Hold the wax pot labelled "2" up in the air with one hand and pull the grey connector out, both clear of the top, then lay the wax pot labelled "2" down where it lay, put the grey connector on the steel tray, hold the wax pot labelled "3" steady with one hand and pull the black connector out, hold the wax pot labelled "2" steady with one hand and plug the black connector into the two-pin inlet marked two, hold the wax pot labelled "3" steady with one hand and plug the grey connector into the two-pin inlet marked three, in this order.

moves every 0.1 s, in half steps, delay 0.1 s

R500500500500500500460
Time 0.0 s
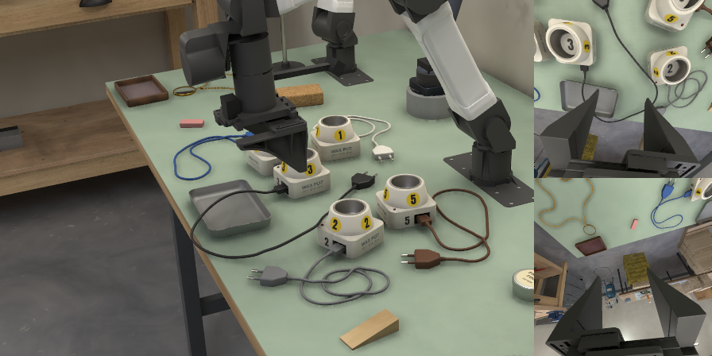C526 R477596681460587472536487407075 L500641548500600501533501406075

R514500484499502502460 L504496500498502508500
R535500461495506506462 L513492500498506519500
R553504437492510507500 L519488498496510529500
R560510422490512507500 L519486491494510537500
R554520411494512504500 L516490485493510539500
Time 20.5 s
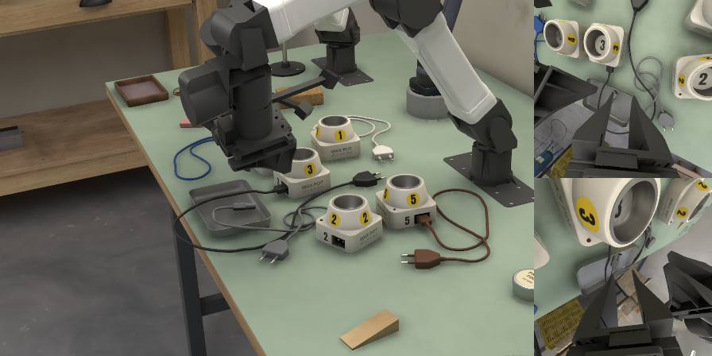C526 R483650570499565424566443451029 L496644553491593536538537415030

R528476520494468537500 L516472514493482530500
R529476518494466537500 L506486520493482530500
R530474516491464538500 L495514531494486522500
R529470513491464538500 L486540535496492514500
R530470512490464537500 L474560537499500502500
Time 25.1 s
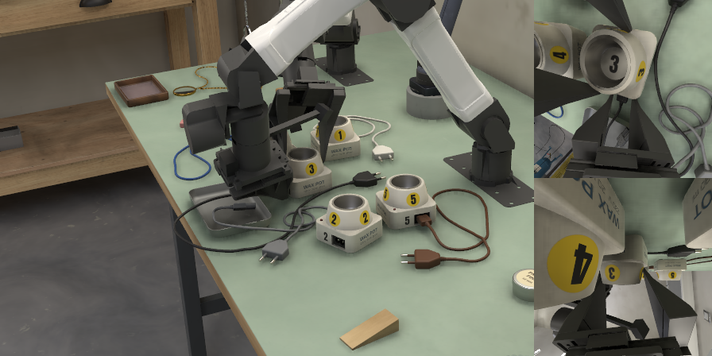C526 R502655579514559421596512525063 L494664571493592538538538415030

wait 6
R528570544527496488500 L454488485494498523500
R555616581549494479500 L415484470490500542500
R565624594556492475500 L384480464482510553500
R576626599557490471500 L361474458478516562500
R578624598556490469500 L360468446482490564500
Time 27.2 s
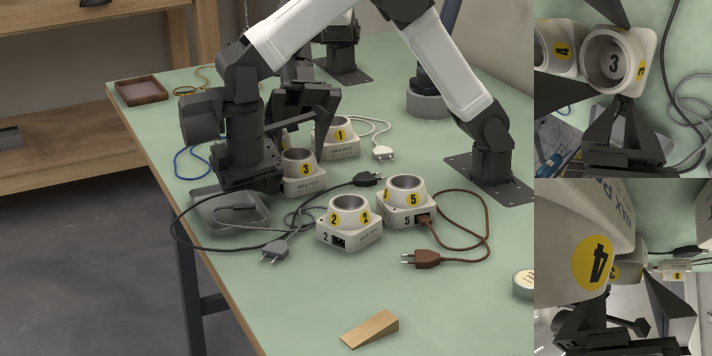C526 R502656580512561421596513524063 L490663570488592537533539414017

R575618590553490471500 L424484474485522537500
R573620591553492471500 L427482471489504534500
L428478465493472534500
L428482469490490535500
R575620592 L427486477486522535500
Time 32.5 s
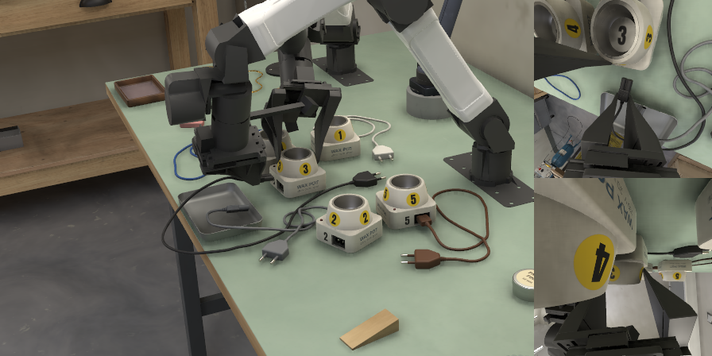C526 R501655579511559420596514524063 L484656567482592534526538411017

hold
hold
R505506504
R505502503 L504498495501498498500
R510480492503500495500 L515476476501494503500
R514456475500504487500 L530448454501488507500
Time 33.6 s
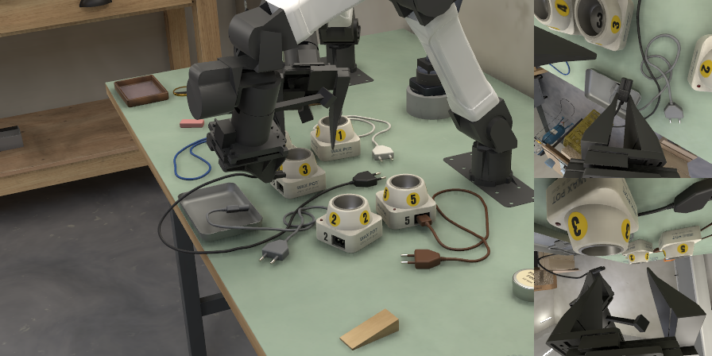C526 R505645566512555417599502516075 L490647548472591529539539417017

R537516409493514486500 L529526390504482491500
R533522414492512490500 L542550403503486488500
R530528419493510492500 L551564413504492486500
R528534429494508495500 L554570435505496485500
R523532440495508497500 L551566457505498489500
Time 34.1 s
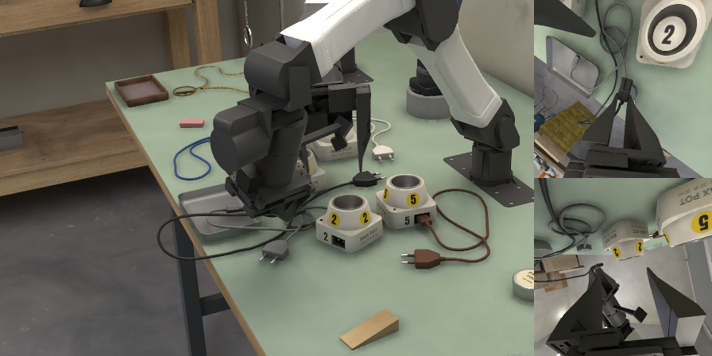C526 R513646545509547412600493506075 L497653523474593527553537424017

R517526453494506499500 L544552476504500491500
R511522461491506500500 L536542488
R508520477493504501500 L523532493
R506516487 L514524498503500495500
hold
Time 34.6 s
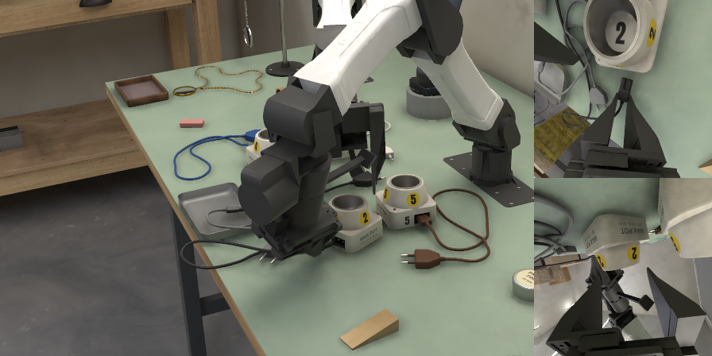C526 R516648534505540408600493502075 L506662517478593529555536425017

hold
hold
R502528501506498496500 L507504494498498499500
R500542504510496493500 L510498493496496500500
R505554504511494494500 L515500496496496500500
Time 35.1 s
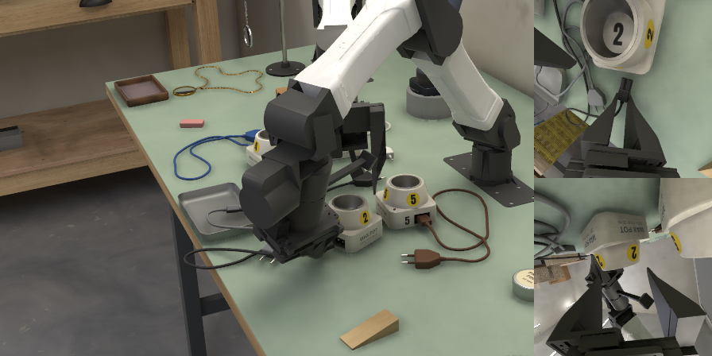C526 R515649534505539408600493502075 L506663517479593529555536425017

R498558504 L513498495493496501500
R495544502505500498500 L508492493
L502488492
hold
hold
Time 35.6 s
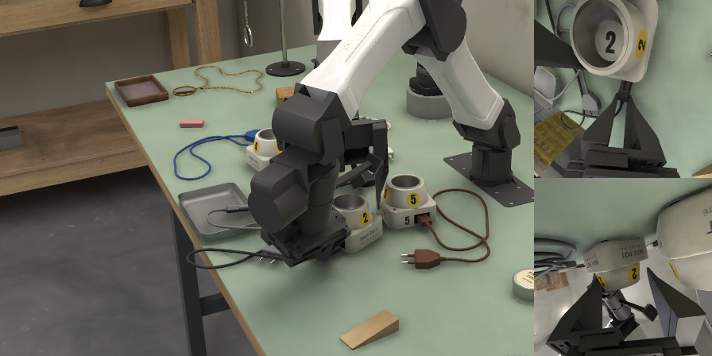C526 R516655535508543410600491505075 L508664518479594528556535425017

R493526501503500497460
R493526501503500497460
R495524502503500499460
R497524501504502500490
R497528503505502498490
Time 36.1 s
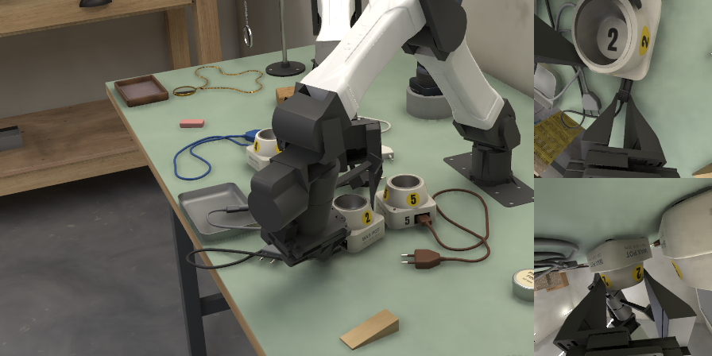C526 R516655534508543410599491505062 L508664518479594528556535425017

R494534508509502500490
R500544513513500500500
R497546516
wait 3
L503488495496496505500
L506486496495494506500
L511486501
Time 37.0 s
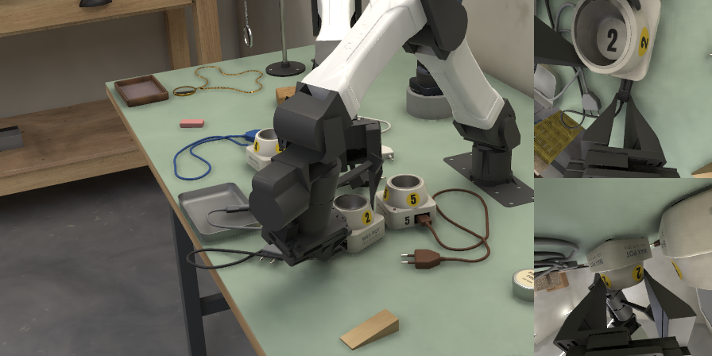C526 R516655535508543410599491505062 L509664518478594528557535426017

L509488504
L507492508499498502500
L508492512502498501500
L505488518504498500500
L505486527507498499500
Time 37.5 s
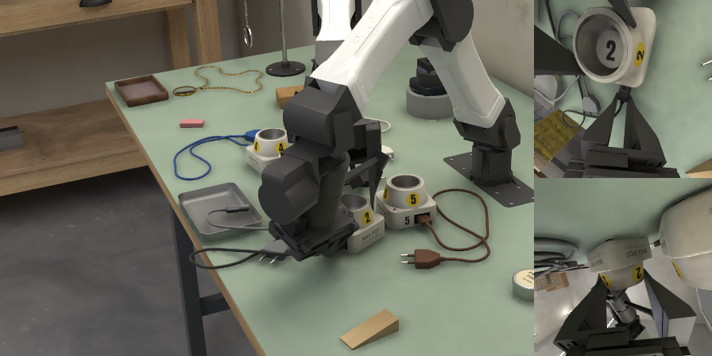C526 R516655535508543410599491505062 L510663519477594527557535426017

L505484533510498498500
L504480535511498496500
L505486533512498492500
L509490533517494488500
L525494531523488478500
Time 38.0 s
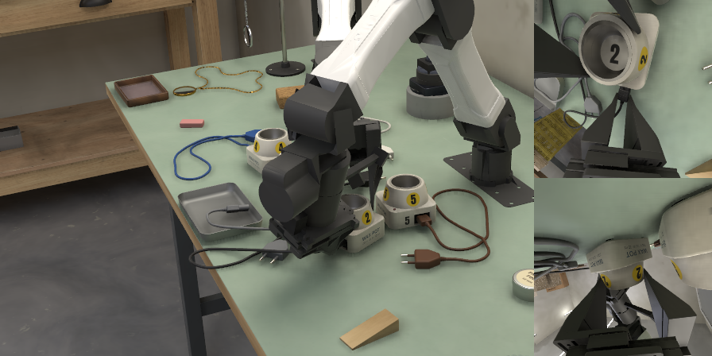C526 R516655535508543410599491505062 L510663521478594528558535427017

L540496534529486471500
L542496537528488473500
hold
hold
R453580525522514506500 L571480575535498468500
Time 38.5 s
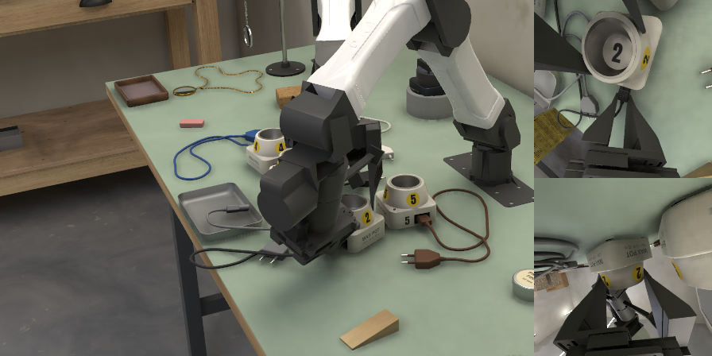C526 R516655535508543410599491505062 L512664520481593530564535431017

R410608533525526512500 L605468608548498454500
R378600532521534516500 L635452637562488438500
R349588527517540521500 L651438655569482426500
R345586526517542521500 L641440653571508431500
R345584526 L625440644570532438500
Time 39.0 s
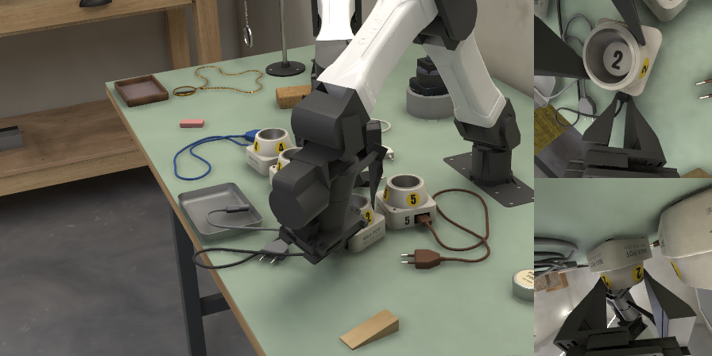C526 R515656535508544411600491504062 L514664522481593530569535436017

L635438646571510431500
R343584525 L645436648572480421500
L637438647571498427500
L621438639568530439500
L630438643568510432500
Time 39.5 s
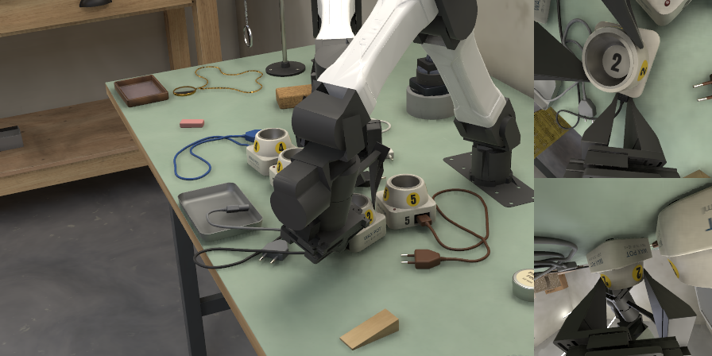C526 R515656535508545411600491504062 L514664523482593532565536433017

L641436644570478424500
L633438642569496431500
L619438638567528436500
L628440643569510431500
L636440644569480426500
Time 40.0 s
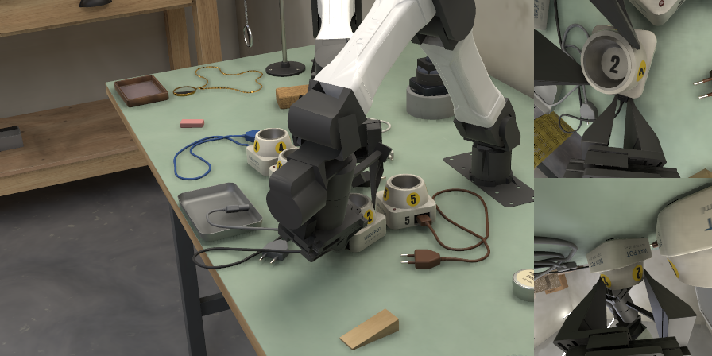C526 R515656535508545411600491504062 L514664523483593532563535430017

L631440642568498430500
L620438637566528438500
R343586525513544524500 L630440643568508432500
L638440645569480426500
L631440642569498431500
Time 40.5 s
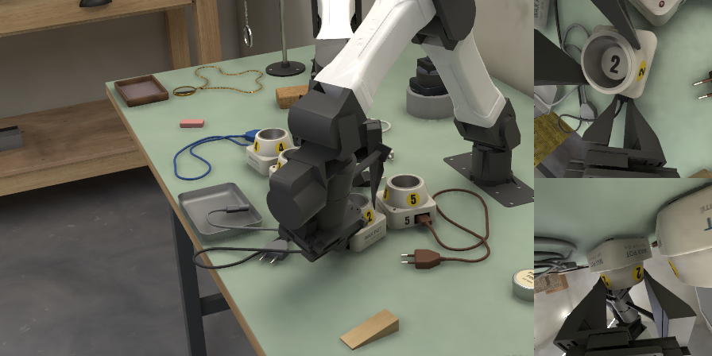C526 R515655535508545411599491504062 L515664523482593532566535434017

L620438637569530437500
L627436640570522433500
L636430644571498427500
L638430645571494427500
hold
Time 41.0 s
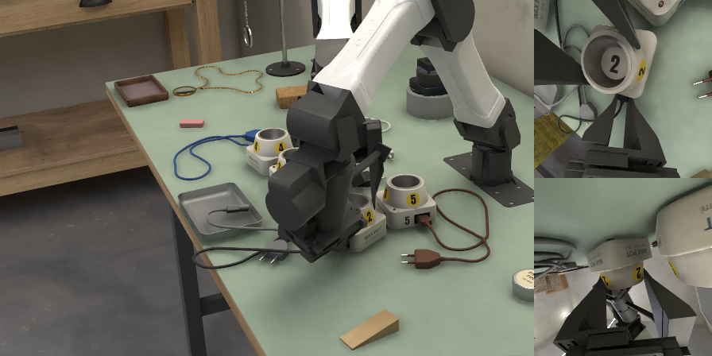C526 R515655535508545411599491504062 L515664523483593532565535432017

hold
R500500500500500500500 L500500500500500500500
hold
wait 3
R504530511511500501500 L489502486494500504500
R515552520519498498500 L472504470486500511500
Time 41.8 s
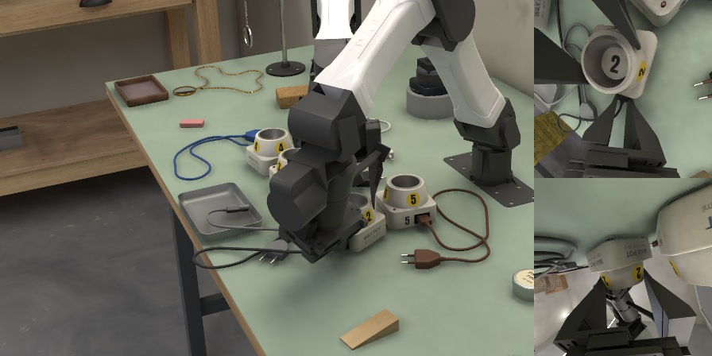C526 R516655535510544411599490506062 L514664522481593532564536432017

R509554524519500498500 L471504467485498513500
R505552522 L476502471487498509500
R494538513513502500500 L489500491495500502500
R487522505505504503500 L505498504502500496500
R489518504504504502500 L506498507503500495500
R491520505
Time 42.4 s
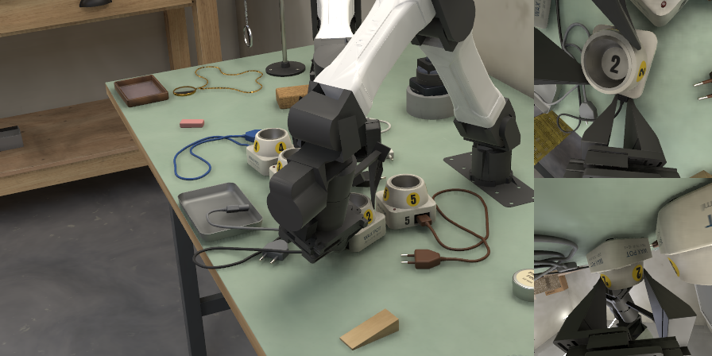C526 R516654535509545411599490505062 L514664523482593532564536432017

hold
hold
R489518504505504503513 L506498507502500496511
hold
hold
hold
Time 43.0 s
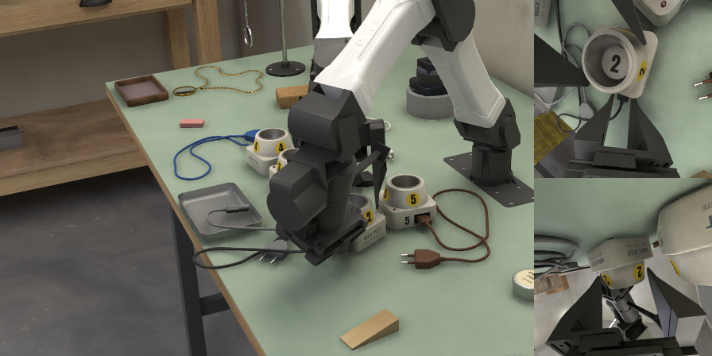C526 R516655535509545411599490505075 L514664522481593532564536432028

R491498514505500503500 L499482506497502492500
R489464534509498504500 L489450506488508488500
R486440555510496507500 L469432514475516486500
R482424564507494510500 L449438529466524487500
R476426571504492511500 L435458550466528487500
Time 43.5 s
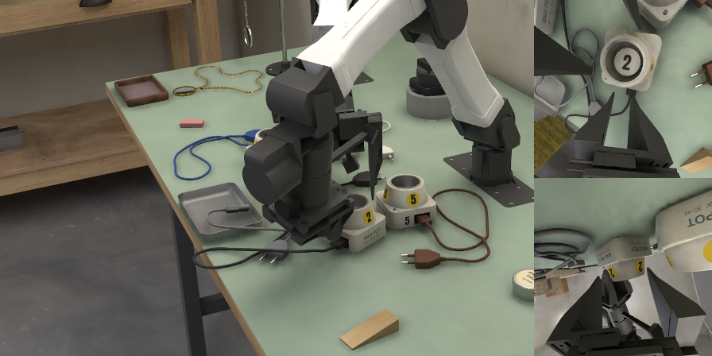C526 R514652542509551414600492506075 L510657525491597524561524425028

R474440580504492511500 L425476562467530485500
R471458592506490511500 L422490570470530484500
R467472599508490512500 L423504577473530483500
R467480601507490514500 L426512578476526485500
R466484603505490513500 L424518579480524486500
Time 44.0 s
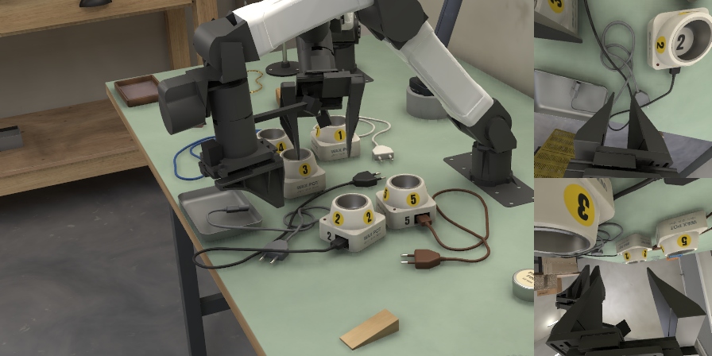C526 R508644562510558419599501513075 L491653541503600498541497409028

R469488596503490512500 L426518574483522490500
R473492578499490511500 L439518565485520493500
R478496558497492512500 L459518551489516495500
R481502542493494510500 L470518537492514494500
R486502526492496507500 L482516525496510494500
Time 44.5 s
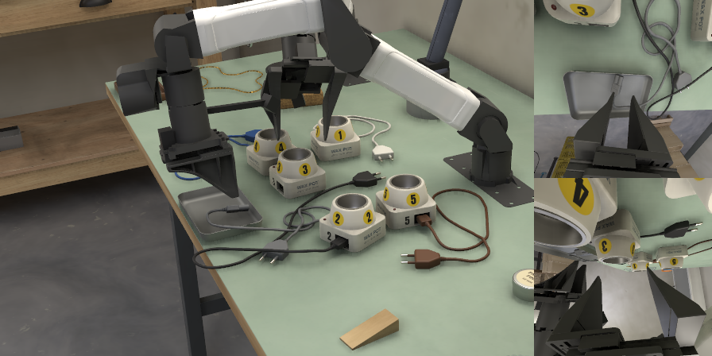C526 R502646582510563423598509520075 L475656556504599485525484404028

R490494513 L495514511498506495500
L511508505
hold
hold
hold
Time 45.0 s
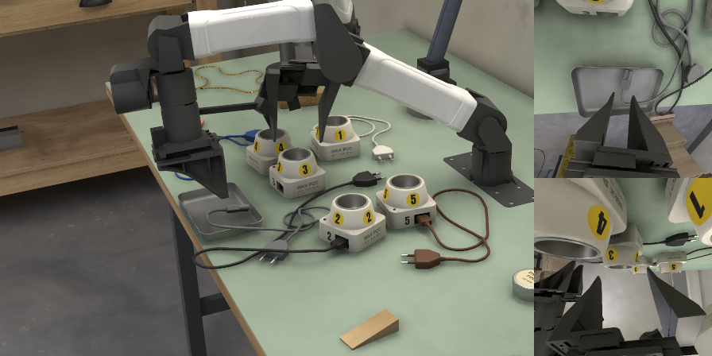C526 R500648584509562422597511520075 L472658558503599484523484404028

L518510495499506497500
L527518490501508503500
L524520491500508504500
L509508491
L498498490
L499494493499500506500
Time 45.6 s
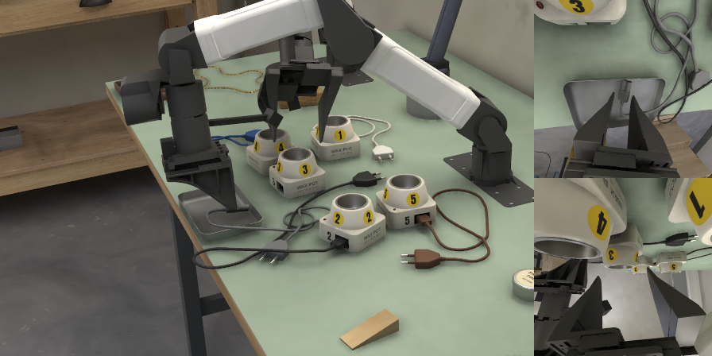C526 R500648584509562422597511520075 L476664557503599484518484403028

hold
hold
L496486494
hold
hold
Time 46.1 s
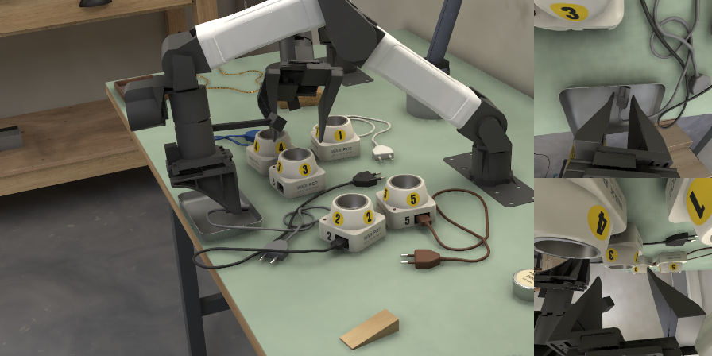C526 R500648584509562422597511520075 L476664556502599484519484403028

hold
L484482492499500511500
L473476492500500515500
L471474491499500517500
L473474492
L479478493499500513500
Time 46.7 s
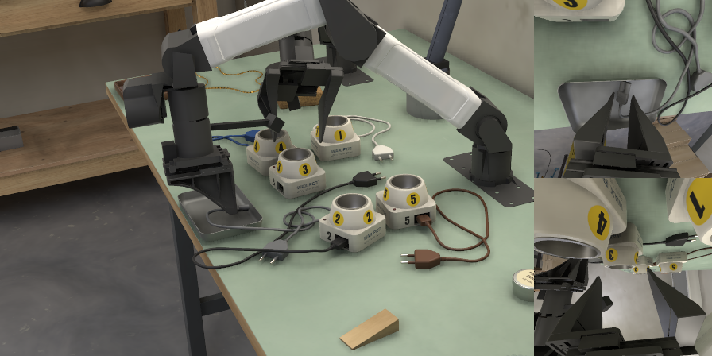C526 R500648584509562422597511520075 L474664556499599484520484403028

hold
hold
hold
L492498494500500504472
L495510496500500500500
L495512496
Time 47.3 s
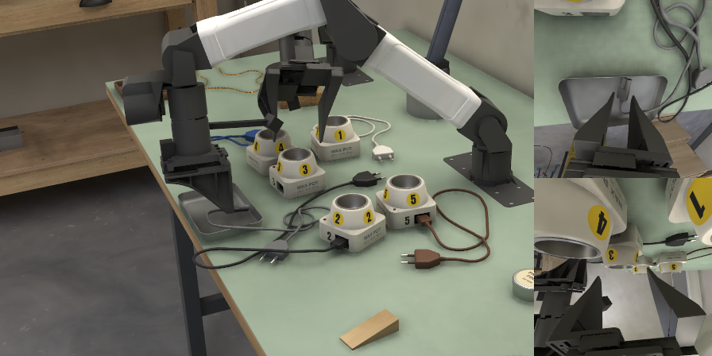C526 R500648584509562422597511520075 L473663556497599483520484403019

hold
hold
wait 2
L495500497514502509500
L493490497529506518500
L488486497539508525500
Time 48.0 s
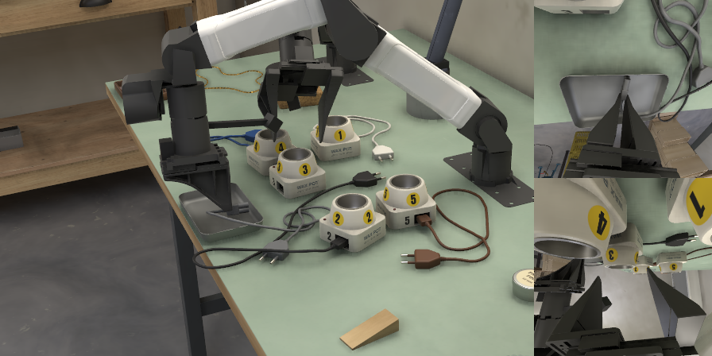C526 R500648584509562422597511520075 L473663555496599486519487403008

L485486500542508528500
R496482498 L482486501543508531500
L480484500543508531500
L480486500541508530500
L485488500539508529500
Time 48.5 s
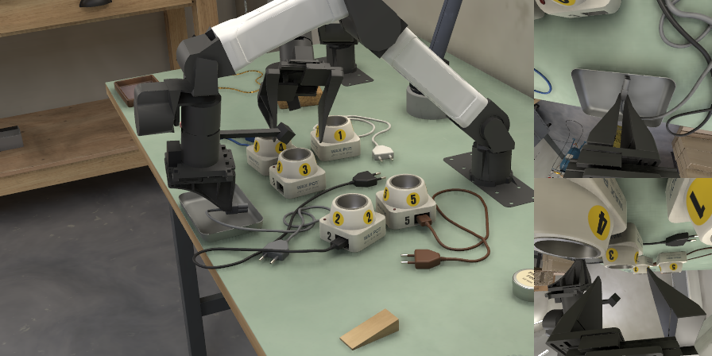C526 R500648584509562422597511520075 L472662555479596521513524404008

L491502500539506525500
L495518502536506519500
L496524505526504514500
L497530503516504509500
hold
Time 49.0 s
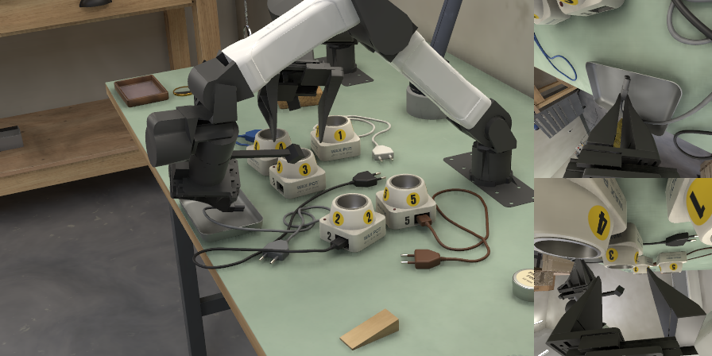C526 R500648584509562422597511520075 L471661555467581549503553415008

hold
hold
L501532498500502500522
hold
hold
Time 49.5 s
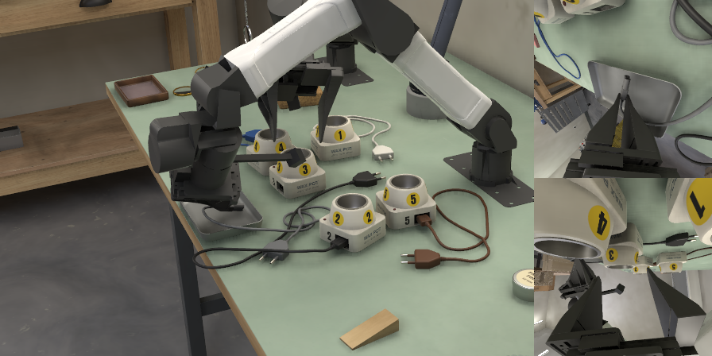C526 R500648584509562422597511520075 L471662555465578552502556417021

hold
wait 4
L508512493486496491500
L516504485473490483500
L515510476463488476500
L513518473461490471500
